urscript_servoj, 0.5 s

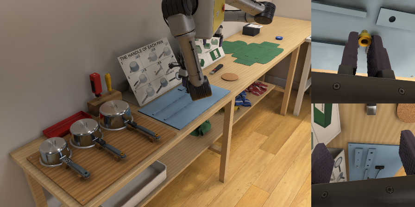R joints -67 18 46 133 57 -84 -105, 29 -465 182, 1 14 -99, -100 6 0, 94. L joints -17 2 -66 110 -15 -100 43, 84 -73 71, 0 0 -100, -34 -94 0, 17. Torso joints 591. Base. Camera -350 1415 865, 34 -79 -51, -93 -37 -4
servoj([-1.1621, 0.3162, 0.8113, 2.3248, 0.9961, -1.4664, -1.8264]) # right
rq_move(0) # right
servoj([-0.3016, 0.0389, -1.1543, 1.9210, -0.2639, -1.7495, 0.7457]) # left
rq_move(209) # left
set_torso([0.591])
set_base([0.000, 0.000, 0.0000])

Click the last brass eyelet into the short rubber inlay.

servoj([-1.1624, 0.3160, 0.8110, 2.3253, 0.9951, -1.4663, -1.8261]) # right
servoj([-0.3346, 0.3175, -0.9890, 2.1882, -0.1148, -1.7427, 0.6543]) # left
rq_move(255) # left
